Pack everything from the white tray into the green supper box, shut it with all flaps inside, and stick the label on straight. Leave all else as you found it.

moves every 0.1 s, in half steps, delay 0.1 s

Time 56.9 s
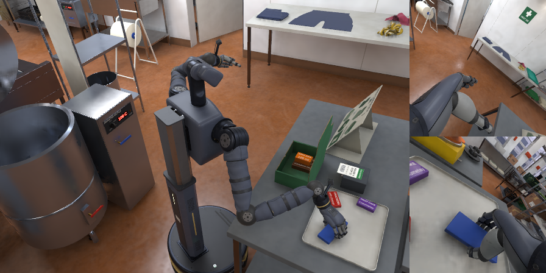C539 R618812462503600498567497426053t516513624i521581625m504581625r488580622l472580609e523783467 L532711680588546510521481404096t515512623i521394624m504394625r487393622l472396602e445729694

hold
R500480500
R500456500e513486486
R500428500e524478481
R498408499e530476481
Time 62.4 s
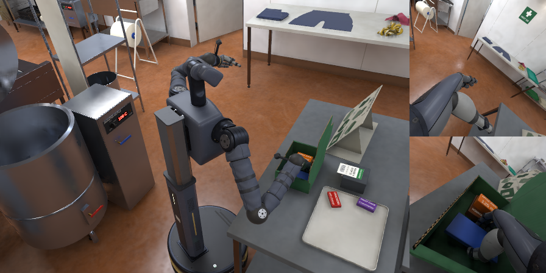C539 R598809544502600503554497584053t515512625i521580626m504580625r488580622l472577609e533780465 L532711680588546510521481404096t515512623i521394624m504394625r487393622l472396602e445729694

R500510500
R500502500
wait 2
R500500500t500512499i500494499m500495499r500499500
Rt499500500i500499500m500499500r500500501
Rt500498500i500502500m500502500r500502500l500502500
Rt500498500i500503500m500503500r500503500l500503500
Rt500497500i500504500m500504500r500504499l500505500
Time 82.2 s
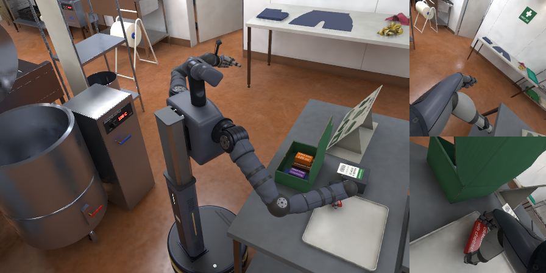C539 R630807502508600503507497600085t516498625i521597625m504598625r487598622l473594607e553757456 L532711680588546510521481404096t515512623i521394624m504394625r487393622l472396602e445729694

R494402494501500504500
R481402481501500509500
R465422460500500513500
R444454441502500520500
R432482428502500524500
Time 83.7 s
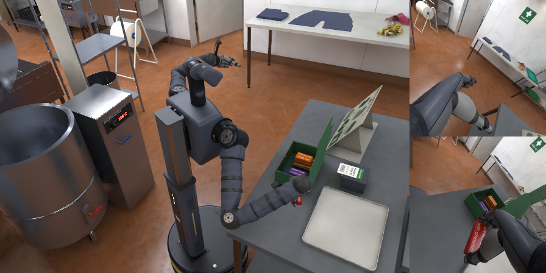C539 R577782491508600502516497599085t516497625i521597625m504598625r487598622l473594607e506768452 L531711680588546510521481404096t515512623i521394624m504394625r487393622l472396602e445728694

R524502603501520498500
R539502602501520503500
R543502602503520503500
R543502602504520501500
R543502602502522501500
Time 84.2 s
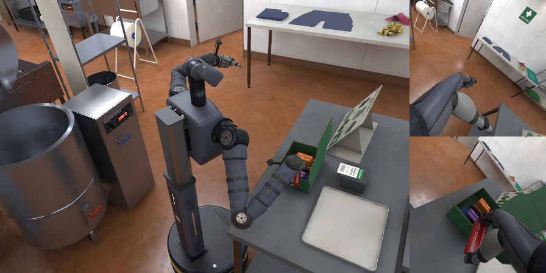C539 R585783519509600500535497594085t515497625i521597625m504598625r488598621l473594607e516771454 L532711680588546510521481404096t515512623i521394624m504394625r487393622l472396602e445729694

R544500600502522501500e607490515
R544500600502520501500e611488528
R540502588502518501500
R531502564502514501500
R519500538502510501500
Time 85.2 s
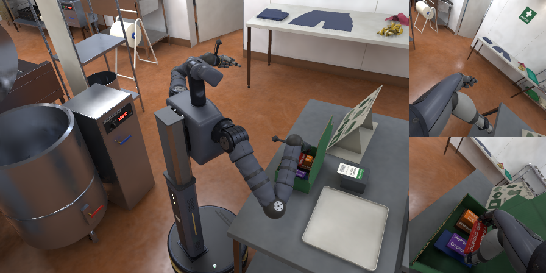C539 R597783548508600499554496584085t515497625i521597625m504598625r488598621l473594607e550767462 L532711680588546510521481404096t515512623i521394624m504394625r487393622l472396602e445728694

R500518494
R500538487
R499556489
R499566496
R500558500
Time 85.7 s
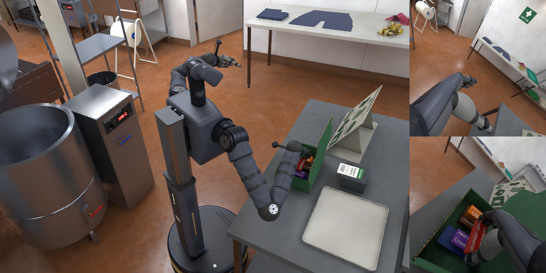C539 R597793546508600499554496584085t515497625i521597625m504598625r488598621l473594607e545770461 L532711680588546510521481404096t515512623i521394624m504394625r487393622l472396602e445728694

R500542500
R500528500
R498522499
R500512500
hold
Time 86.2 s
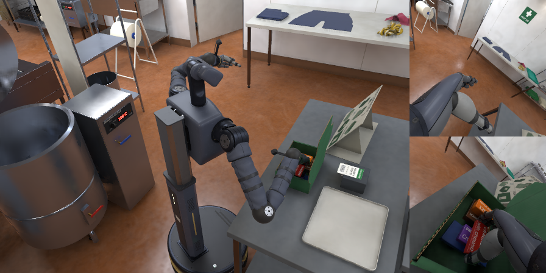C539 R597803546508600499554496584085t515497625i521597625m504598625r488598621l473594607e539774461 L532711680588546510521481404096t515512623i521394624m504394625r487393622l472396602e445728694

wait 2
Rt499507501i500496501m500498500r500498500
Rt501500500i500499500m500499500r500500501
Rt500498500i500502500m500502500r500502500l500502500
Rt500498500i500503500m500503500r500503500l500503499
Rt500497500i500504500m500505500r500504500l500504498
Rt500496500i500504500m500505500r500505500l500505497
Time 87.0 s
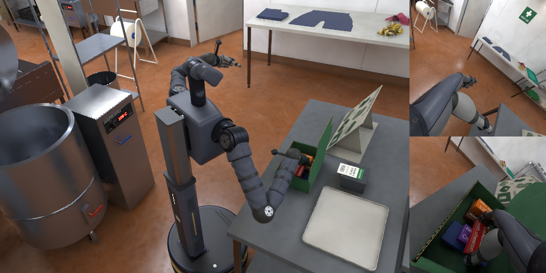C539 R597802546508600499554496584090t516495624i521600625m504600625r488600622l472596606e539774461 L532711680588546510521481404096t515512623i521394624m504394625r487393622l472396602e445728694

Rm500503500r500503500l500508496
Rl499507497
hold
Rt499499500
R500492500
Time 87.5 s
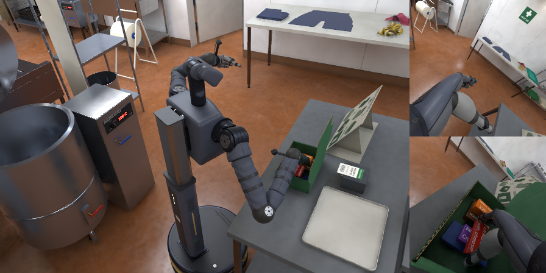C539 R597802546508600499554496584096t516491624i522604625m504604625r487604622l472603603e539774461 L532711680588546510521481404096t515512623i521394624m504394625r487393622l472396602e445728694

R500480500
R500458500
R500432500l500499500
R498414499503500499500
R496408501510498497500
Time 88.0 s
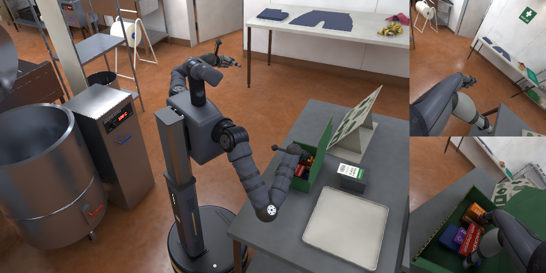C539 R598793546508600499554496584096t515490624i522604625m504604625r487604622l472603603e543771461 L532711680588546510521481404096t515512623i521394624m504394625r487393622l472396602e445728694

R493422502519498494500l500499501
R489452501527498490500
R487474500532498488500
R487482500534500486500l500501500
R489486501529500489500
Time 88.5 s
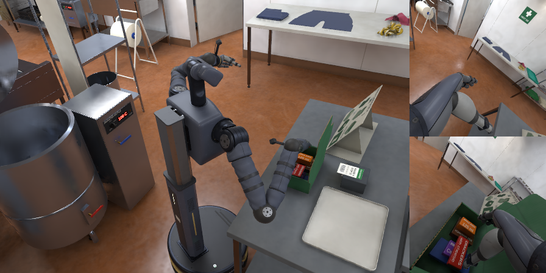C539 R596775547516597519552475582096t515490624i522604625m504604625r487604622l472602604e538773460 L532711680588546510521481404096t515512623i521394624m504394625r487393622l472396602e445729694

R494490500520500492500
R497494501513500494500
hold
hold
hold
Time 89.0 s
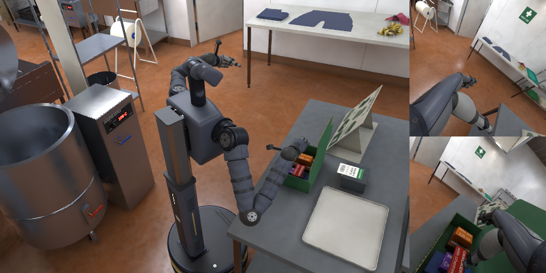C539 R594773548523591535549458576096t515490624i522604625m504604625r487604622l472602604e525780463 L532711680588546510521481404096t515512623i521394624m504394625r487393622l472396602e445728694

B499500506
B498500516
B497500528
R497498501 L496500501 B496500539
B494500549
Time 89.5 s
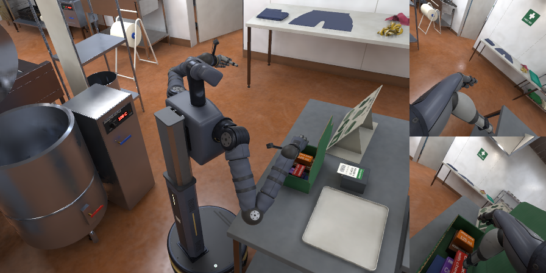C539 R594773554521591536546458578096t515490624i522604625m504604625r487604622l472602604e529780465 L525711682588546514526481405096t515512623i521394624m504394625r487393622l472396602e438729692

L497500501 B493500557
B492499564
R499500502 B492499570
L498500499 B492499573
B491499574
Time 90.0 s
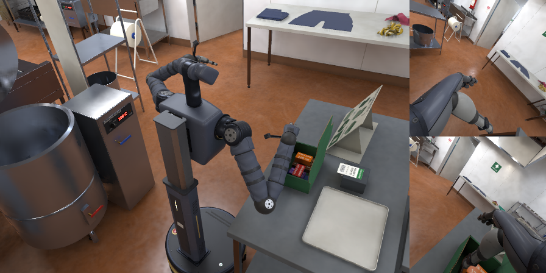C539 R589773577514591540529458586096t515490624i522604625m504604625r487604622l472602604e545780479 L495711689583546532544481412096t515512623i521394624m504394625r487393622l472396602e404728679

B491499575
L499498497 B491499574
B492499570
B493499565
B494499559
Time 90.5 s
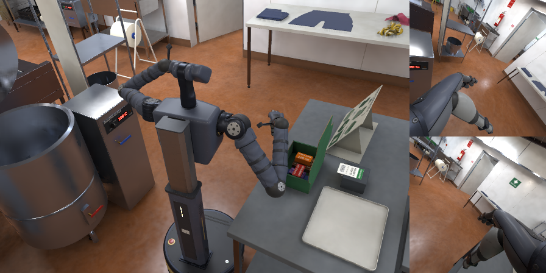C539 R572773610501591542501458591096t515490624i522604625m504604625r487604622l472602604e560780501 L448711687569546556569481431096t515512623i521394624m504394625r487393622l472396602e367728652

B494499551
R501500498 B495499541
Re497506503 B497500530
R503500499 L504500501 B498500519
hold
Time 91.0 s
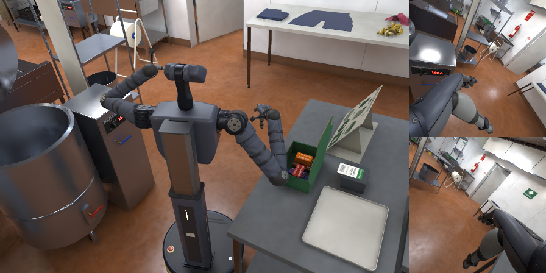C539 R558773625493591542484458589096t515490624i522604625m504604625r487604622l472602604e566780517 L422711679558546568581481444096t515512623i521394624m504394625r487393622l472396602e349729630

R503500499 L504500501 B504500497
B512499485
B520499473
R504504506 L506504508 B527499464
L506502508 B534498456
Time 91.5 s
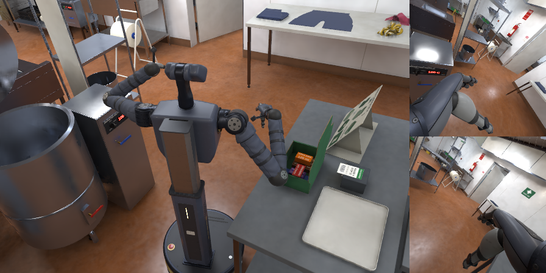C539 R562772625495591542488458590096t515490624i522604625m504604625r487604622l473602604e565780517 L429711685561546565578481441096t515512623i521394624m504394625r487393622l472396602e355729640

B541498446
L504500501 B546498439
R504502501 B549497432
B551496426
B552496426
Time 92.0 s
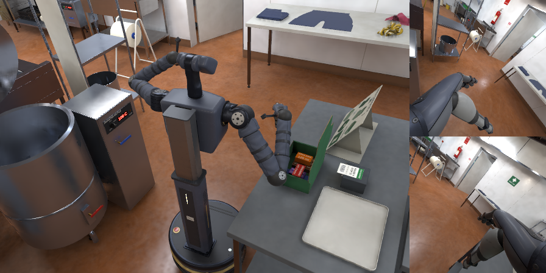C539 R585772623504591542508458590096t515490624i522604625m504604625r487604622l473602604e564780516 L469711711573546550563481425096t515512623i521394624m504394625r487393622l472396602e386729683

R501500496 B551496428
B549497430
B547497435
B542497440
R500500500 B536498448
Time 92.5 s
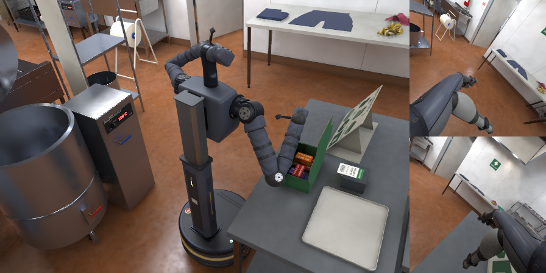C539 R612773612516591539533458584096t515490624i522604625m504604625r487604622l473602604e561780515 L525711729584546528540481410096t515512623i521394624m504394625r487393622l472396602e437729725

B530498460
B522499470
R496498499 L494498498 B514499482
L492498499 B506499492
R496498501 L492498499 B499499493
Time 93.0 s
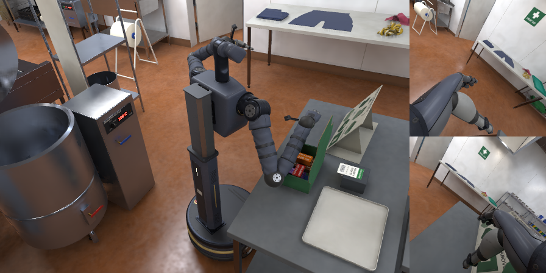C539 R625773603521591536545458579096t515490624i522604625m504604625r487604622l473602604e560780515 L556711732587546515526481405096t515512623i521394624m504394625r487393622l472396602e469729741

B493499485
B489500471
R499498496 B486500459
L504500495 B483500450
B480501442
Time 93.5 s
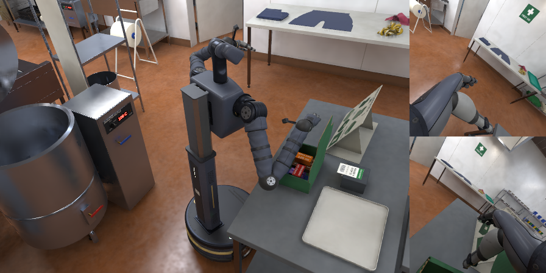C539 R621773593524591535550458575096t515490624i522604625m504604625r487604622l473602604e551780509 L561711726588546509520481404096t515512623i521394624m504394625r487393622l472396602e474729741

R498500499 B477501433
L498498499 B474502427
B472502421
R499500497 L499498497 B471502418
B470503416
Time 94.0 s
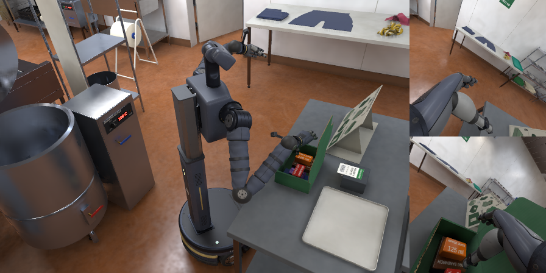C539 R604773557531591528567458561096t515490624i522604625m504604625r487604622l473602604e516780492 L577711700588546488497481402096t515512623i521394624m504394625r487393622l472396602e496729735

B470503415
R498498499 B470503418
B471503422
B473503426
B475502433
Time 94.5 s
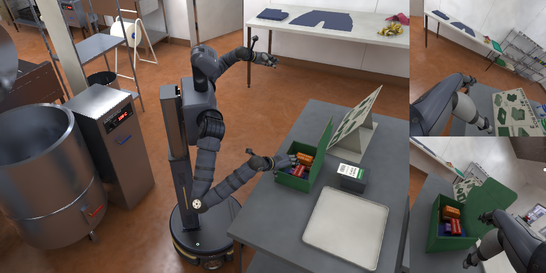C539 R571773519538591518582458539096t515490624i522604625m504604625r487604622l473602604e467780484 L587711664580546462468481407096t515512623i521394624m504394625r487393622l472396602e521729722

R501500503 B477502442
B480502450
R501500503 B484502459
L501500503 B488501470
R504500501 B492501481
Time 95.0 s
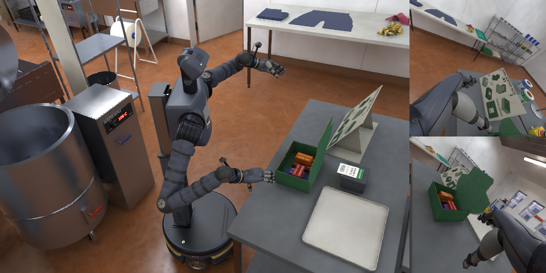C539 R540772500541591509588458520096t515490624i522604625m504604625r487604622l473602604e432780487 L588711638571546446448481416096t515512623i521394624m504394625r487393622l472396602e536729708

L503502503 B496501491
R504500501 L501502504
hold
hold
hold
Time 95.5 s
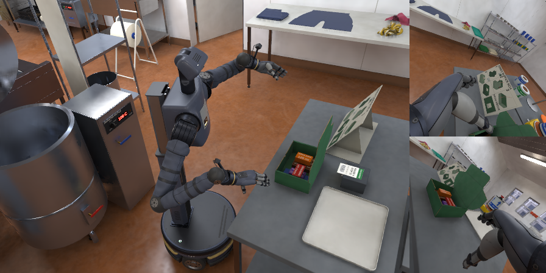C539 R535773497541591508589458517096t515490624i522604625m504604625r487604622l473602604e427780488 L588711634568546443445481418096t515512623i521394624m504394625r487393622l472396602e538729706

R515496499506506500500t500503501i499499501m500499500r500499500l500498501 L508502488503508497500t500499500i500501500m500502500r500502500l500501501 B500500500
R532492498514514503500t500512501i499490501m500490500r500490500l500492504 L521506476506516494500t500490501i500510501m500510500r500510500l500507504
R547490499520520505500t500514501i500489501m500488500r500488500l500490505 L533510465509524492500t500489501i500513501m500512500r500512500l500508504
R556488498524522504500i500490500m500488500r500488500l500489504 L538510456511528491500t500485501i500514501m500512500r500512500l501508504
R560486497526524505500t500508499i500492499m500488500r500488500l500489502 L539510454512530489500t500487500i500512500m500512500r500512500l501509504
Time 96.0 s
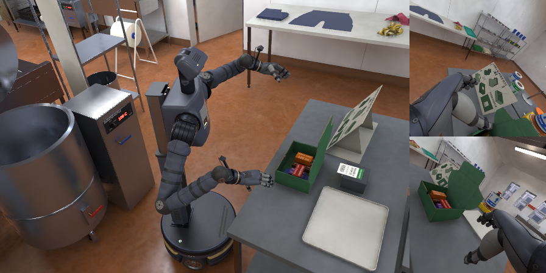C539 R542771497541590512591458504081t515500625i521594626m504596625r487596622l473595607e434782486 L591712629563546438436487425086t515504624i521403625m504402625r487402622l472401605e537731706

R559484499526526505500t500509499i500491499m500488500r500488500l500487501 L540510452512532489500t500487500i500512500m500512500r500512500
R558484499525524502500t500511500i500491500m500488500r500488500l500489500 L540510452512532489500t500488500i500511500m500512500r500512500l500510502
R558486499525524502500t500512500i500489500m500488500r500488500l500490500 L540512452512530489500t500488500i500512500m500512500r500512500l500513501
R558486499526526505500t500511500i500488500m500489500r500489500l500496500 L542510453512530489500t500490500i500511500m500512500r500512500l500511500
R558486499526526505500t500509500i500489500m500495500r500495500l500496500e579512516 L542510453512532489500t500491500i500506500m500505500r500505500l500510500e511506487
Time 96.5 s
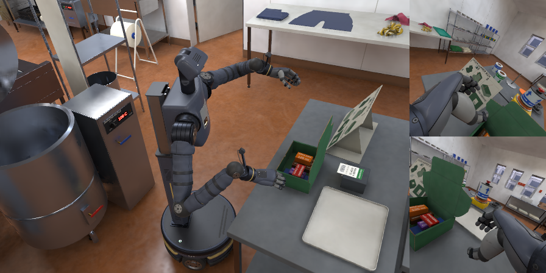C539 R558767497542587525590465473050t515514625i521581626m504578625r487578622l473576609e455785484 L602716615548549427416502446050t515485624i521422626m504420625r488420622l473416610e540735702

R558486499524524504500t500503500i500494500m500496500r500497500e577510522 L540510452512532489500t500498500i500504500m500505500r500505500l500503500
R559486499524524504500t500503500i500497500r500499500 L540508452512532489500t500498500m500503500r500503500l500504500
R558486499524524504500t501503499i500497499m500497499 L540508452510530489500t500498499i500504499m500502499l500503500
R558488499526524505500t500501500i500499500m500499500 L540510450510530489500t501488497i500507498m500504499
R558488499526526505500 L540508450512532489500t500498500i500502500m500501500
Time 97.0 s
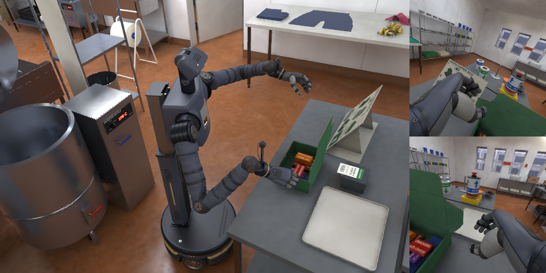C539 R575763497545582536581479446033t515523624i521570625m504570625r488571622l473573609e476787489 L612719601530554422405515474034t515478624i521430625m504429625r488429622l473426609e545737697

R558486499524526504500 L540508452512532489500t500493499i500503500m500503500
R557486500525524502500 L542508453512530489500t499505502i500496501m500499501
R553488499524524504500 L540508450512530489500
R543490498518520504500 L541508448512530489500
R530492500512512502500 L540510450512530489500
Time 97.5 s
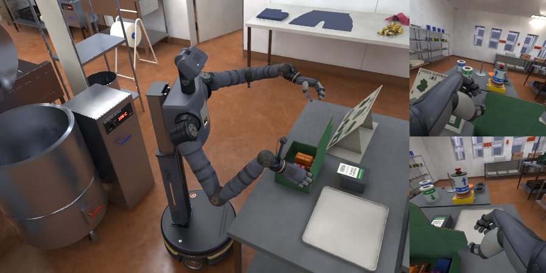C539 R591759497552574544566498425032t515523624i521570626m504570625r488571622l473573609e495784496 L623722587512562422404526506028t515474624i521431625m504430625r488429622l473427610e552736686

R513496500506506500500 L538508450512532489500t500501500
R503498499 L538508450512530489500
L538508450512530489500
L538506452512528489500
L530506462510522491500
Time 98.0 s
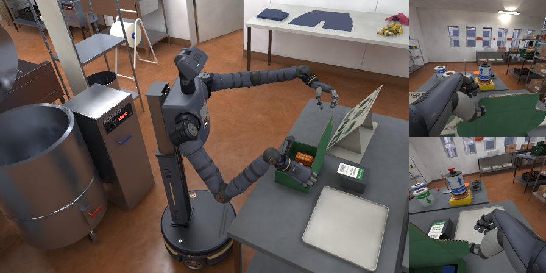C539 R595758497554571545561503421032t515523624i521570626m504570625r488571622l473573609e499783498 L632725575497569428412532535031t515476625i521430625m504430626r488429622l473427610e561732667

L519504475506514494500
L508502490503506497500
L503498499501502498500
hold
L499500502
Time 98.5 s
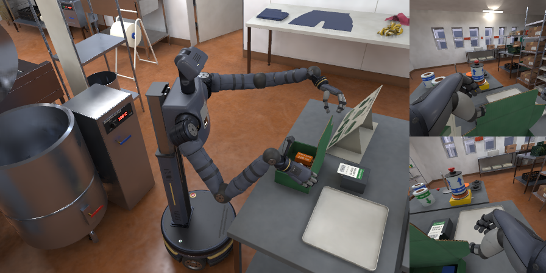C539 R595758496554571545561503421032t515523624i521570626m504570625r488571622l473573609e499783498 L638726567490574434421534550032t515477625i521430625m504430626r488429622l473427610e564729655

hold
L498504499t500495500i500504500m500505500r500504500l500503500
L494516492t500494500i500505500r500505500l500504500
L489532482m500505500r500505500l500505500
L485540476t501495499r500503500
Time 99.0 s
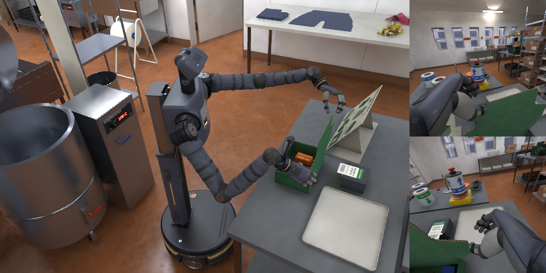C539 R595758496554571545561503421032t515523624i521570626m504570625r488571622l473573609e499783498 L637728567490574434420534550025t515473625i521433625m504433626r488432622l472430610e564730655

L483542475500502500500t501488497i500506499m500503499
L486536478t500500499i500501500m500501500e497516501
L488530481t500503501
L493516489m500499500
Lt500503501
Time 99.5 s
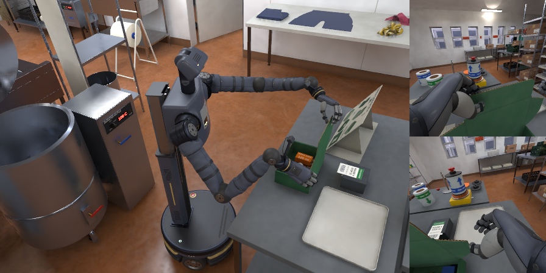C539 R595758496554572545561503421032t515523624i521570626m504570625r488571622l473573609e499783498 L633738560490574434421534551016t515468623i521437625m504436625r488435622l472433610e563736655

hold
hold
Lt500494500i500505500m500505500r500505500l500506500
hold
Li500505500r500505500l500506500
Lt500495500i500505500m500505500r500505500l500506500
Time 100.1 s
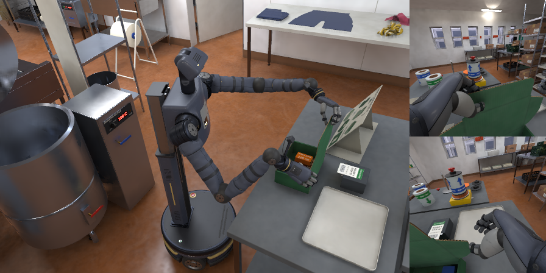C539 R595758496554571545561503421032t515523624i521570626m504570625r488571622l473573609e499783498 L633739560490574434421534551011t515466625i521440625m504440625r488439622l472438610e563736655

Lt500495500i500505500m500505500r500505500l500506500
Lt500495500i500505500m500505500r500505500l500506500
Lt500495500i500506500m500505500r500505500l500505499
Lt500500499i500501500m500505500r500505500
Lt501489496i499506497m500501499r500505500l500503500
